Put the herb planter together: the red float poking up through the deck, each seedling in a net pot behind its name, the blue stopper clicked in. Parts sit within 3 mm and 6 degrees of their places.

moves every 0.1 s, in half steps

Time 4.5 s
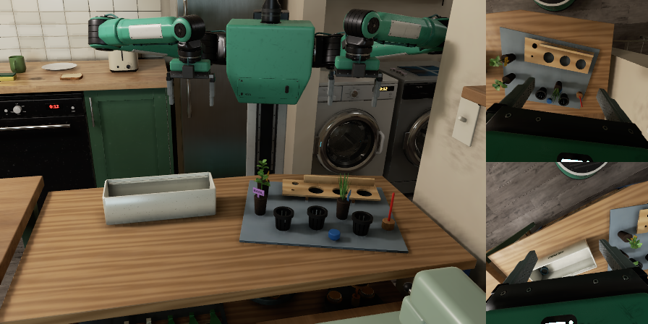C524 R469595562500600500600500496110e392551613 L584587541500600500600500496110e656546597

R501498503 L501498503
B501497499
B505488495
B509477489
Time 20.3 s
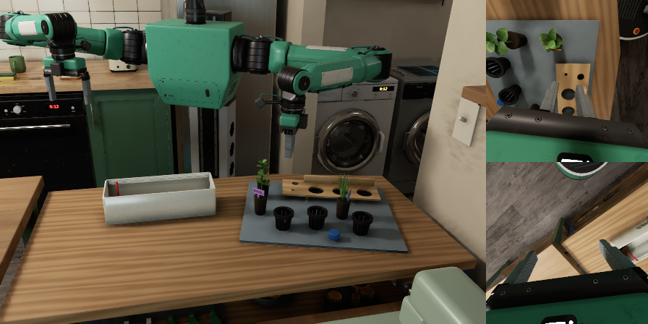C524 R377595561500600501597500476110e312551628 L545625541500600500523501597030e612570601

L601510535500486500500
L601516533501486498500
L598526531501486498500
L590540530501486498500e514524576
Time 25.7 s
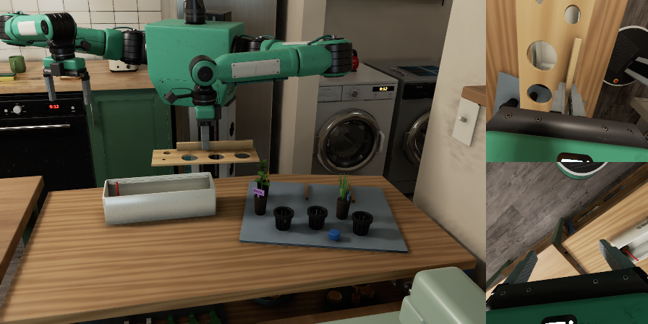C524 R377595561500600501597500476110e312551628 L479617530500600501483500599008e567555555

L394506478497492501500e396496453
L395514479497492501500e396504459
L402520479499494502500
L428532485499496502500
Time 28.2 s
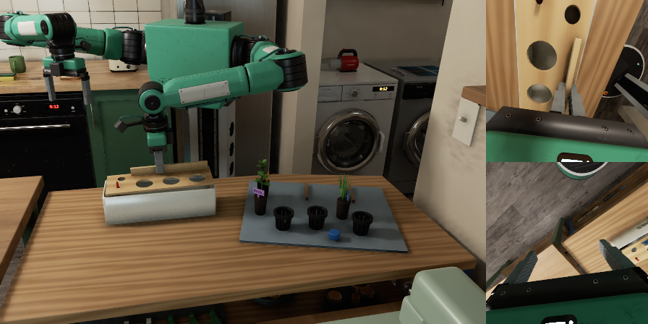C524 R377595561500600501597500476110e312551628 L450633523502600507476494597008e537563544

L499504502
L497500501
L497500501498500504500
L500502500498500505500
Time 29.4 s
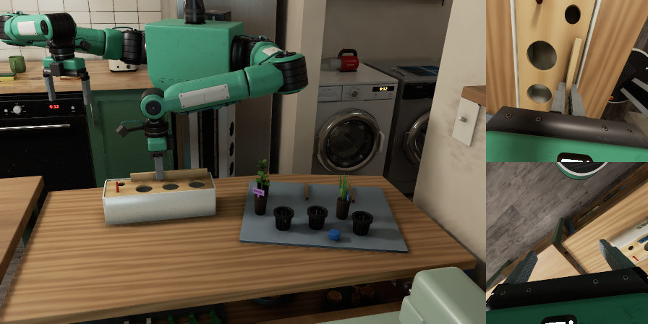C524 R377595561500600501597500476110e312551628 L450638523501600500476500597008e538564543

hold
hold
L504498502500500500540
L504498502500500500540
L501498503500500500540
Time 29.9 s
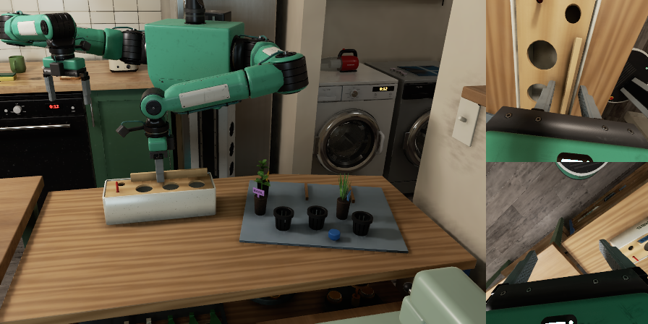C524 R377595561500600501597500476110e312551628 L450638523501600500476500597048e538565543

L501498503500500500524
hold
hold
L502494501
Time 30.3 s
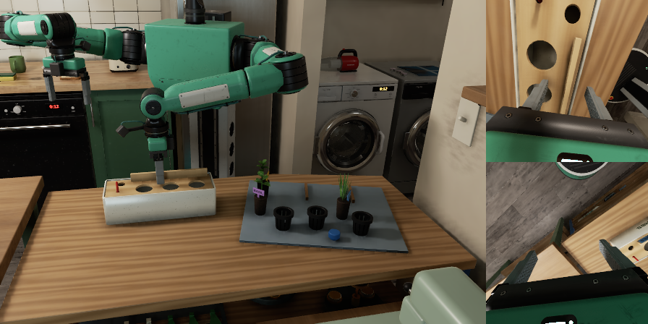C524 R377595561500600501597500476110e312551628 L450638523501600500476500597066e538564543

L509466500
L522438495e521468507
L554440483498504499500e544468514
L587458474500508500500e570482521
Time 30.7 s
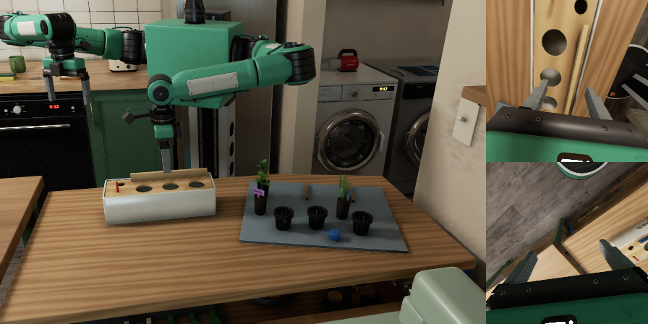C524 R377595562500600500597500476110e312551628 L458627520502600500478501598066e543559545

L603472466500510500500
L606480465500510500500
L605486467500510500500
L605490467500510500500
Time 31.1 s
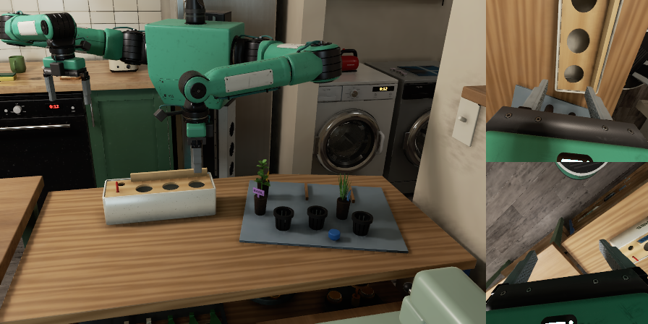C524 R377595561500600501597500476110e312551628 L481623512501600500486500599066e561559552

L606492465500510500500
L606492465500510500500e559502534
L603494466500510500500e551500532
L603492466498508499500
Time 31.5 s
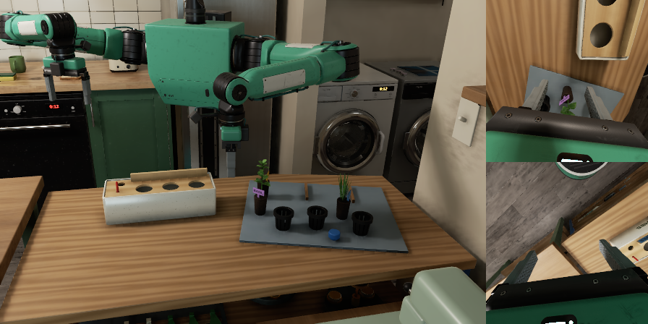C524 R377595561500600500597500476110e312551628 L504622504500600500494500600066e576560560

L605492467498508499500
L606492465500510500500
L603502466500510500500
L598514468500508500500
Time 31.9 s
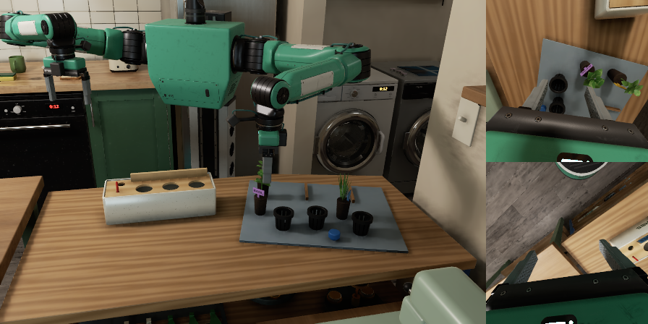C524 R377595561500600501597500476110e312551628 L527622496500600500501500600066e586562567

L575544475498508499500e515514511
L549572485499506497500
L522582495
L506572501500500500500
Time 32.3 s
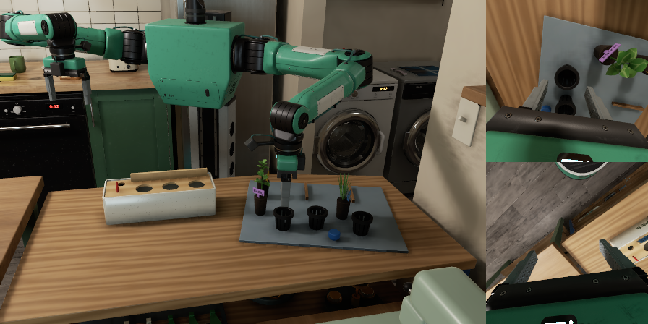C524 R377595561500600501597500476110e312551628 L537638493501600500504500600066e588567569

L499540502
hold
L498498504
hold
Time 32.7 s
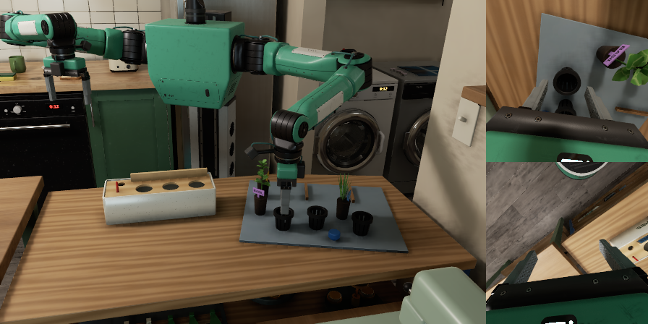C524 R377595561500600501597500476110e312551628 L537641493500600500504500600066e588569569

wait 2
L497496501
L495496502
L497496503
hold
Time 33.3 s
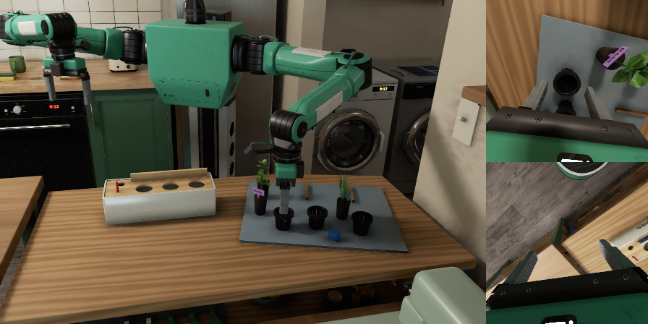C524 R377595561500600501597500476110e312551628 L536641493500600500504500600066e588569568

hold
L501520503
L504538502
L504530502
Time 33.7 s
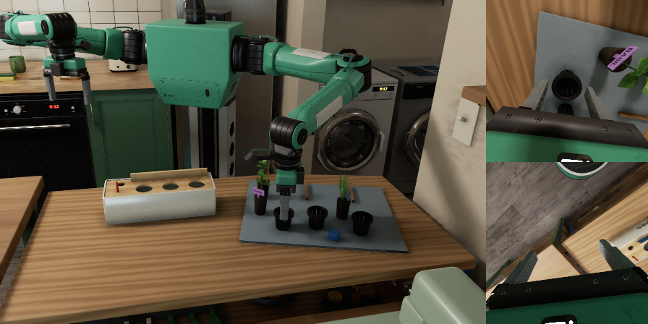C524 R377595561500600501597500476110e312551628 L537646493500600500504500600066e588570568

hold
hold
hold
hold
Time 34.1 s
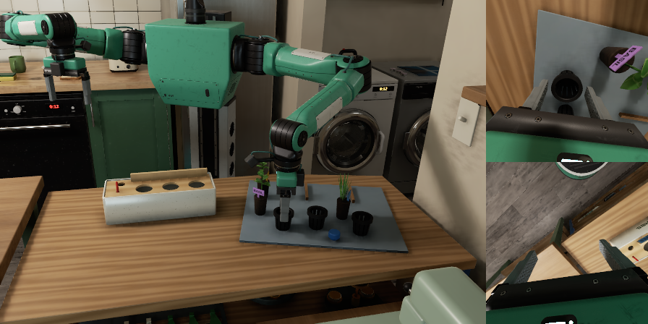C524 R377595561500600501597500476110e312551628 L537647493500600500504500600066e588571568

L499498502500500500485
hold
hold
hold
L499494502
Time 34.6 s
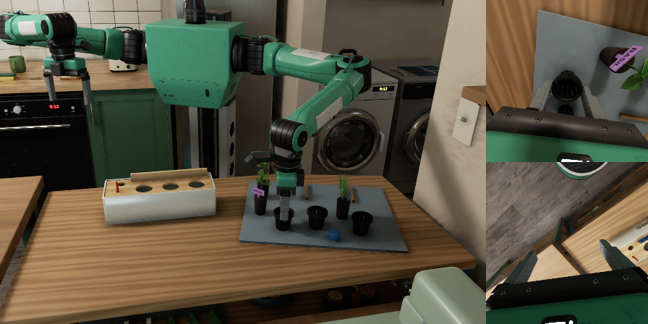C524 R377595561500600501597500476110e312551628 L537647493500600500504500600052e588571568

L499470502
L499442502
L498416504e501470503
L490402507500498500500e497462501
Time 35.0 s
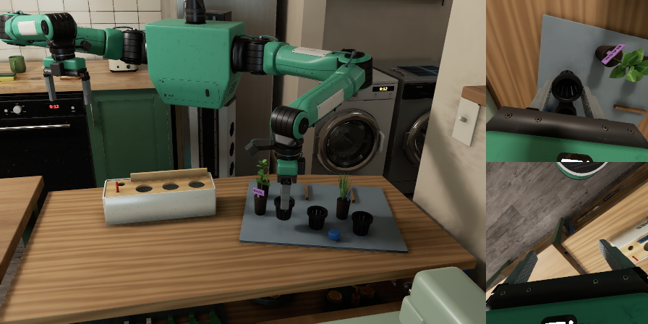C524 R377595561500600501597500476110e312551628 L536636493500600500504500600052e589567569

L470404508500484500500
L447420511500470500500
L425444514500464500500
L414464516500464500500
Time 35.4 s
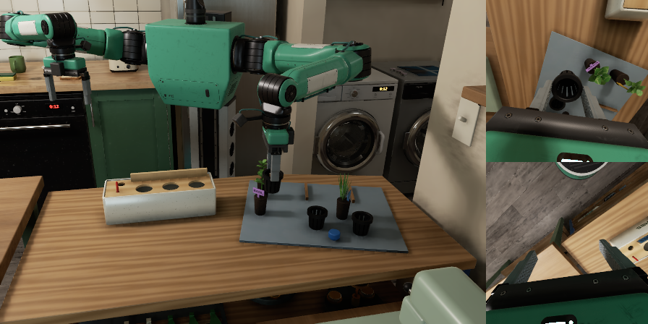C524 R377595561500600501597500476110e312551628 L526619495500600500485500599052e585560567

L407478517500462500500
L403488520500462500500
L403496520500464500500e443488461
L404500518500464500500e443486465
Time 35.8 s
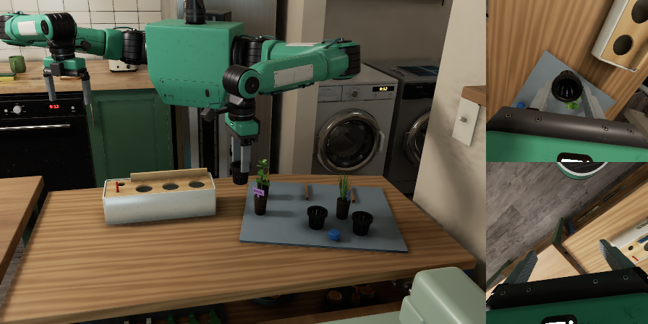C524 R377595561500600501597500476110e312551628 L505616498500600500458500591052e575558559

L404500518499462502500e438492463
L404500518499462502500e435496464
L406500519500464500500e432492467
L406502519500464500500e426490469
